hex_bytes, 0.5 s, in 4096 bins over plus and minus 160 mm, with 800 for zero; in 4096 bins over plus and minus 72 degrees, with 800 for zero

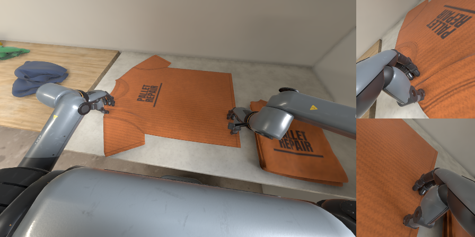R 245 472 265, -1 100 1, 14 -1 99, 60, tips 17 8 123, 27 85 125, 6 85 125, -16 84 121. L -346 472 359, 1 100 1, -14 1 -99, 31, tips 18 -24 123, 26 -71 124, 6 -73 124, -15 -71 121. Base. Head 8 58. Camera 489, 0 85 53, 100 0 0

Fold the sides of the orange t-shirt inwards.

80080080080080080087D7FE8328007FA7B08008007B67FD80979F8007FC7FC808800800800FFF81B6D477F7ED8E97BD8008BA7DC812880800800800800800800
